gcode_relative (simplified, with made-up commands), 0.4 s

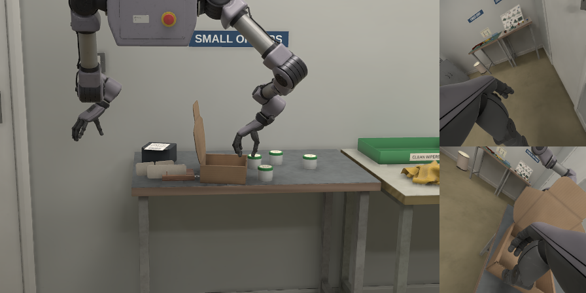R 224 -360 123, 0 0 -100, 21 98 0, 35, tips 15 22 124, 23 71 125, 5 72 125, -13 72 122, -33 72 109. L 478 279 151, 13 1 -99, 44 -90 5, 96, tips 15 12 123, 26 -105 124, 5 -106 125, -16 -106 122, -40 -102 103. Base. Camera -2064 -14 671, 97 -10 -22, -10 -99 1

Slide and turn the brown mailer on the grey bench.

M100 (base) -7.3 -35.2 7.3
